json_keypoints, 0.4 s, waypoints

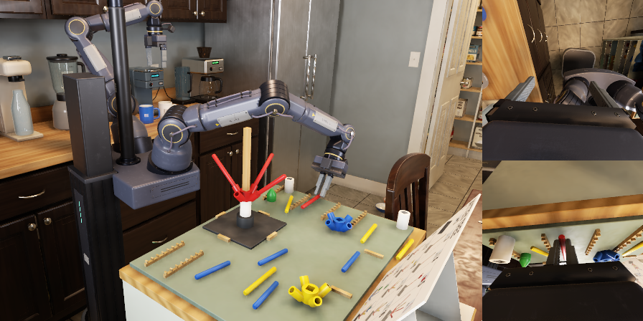R 391 -565 42, -56 -10 -82, 17 -99 0, 11. L 251 250 407, 0 0 -100, 0 -100 0, 110. Base. Camera -619 -1285 580, 63 70 -33, 75 -66 2
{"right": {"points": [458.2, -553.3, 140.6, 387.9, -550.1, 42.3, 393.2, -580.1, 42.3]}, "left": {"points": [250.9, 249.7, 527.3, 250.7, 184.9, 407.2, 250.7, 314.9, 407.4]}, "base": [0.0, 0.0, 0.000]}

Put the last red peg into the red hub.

{"right": {"points": [407.4, -533.9, 246.9, 353.4, -558.2, 142.0, 365.0, -575.1, 142.0]}, "left": {"points": [250.8, 250.0, 527.3, 250.8, 185.1, 407.2, 250.7, 315.1, 407.3]}, "base": [-0.1, 0.0, 0.000]}
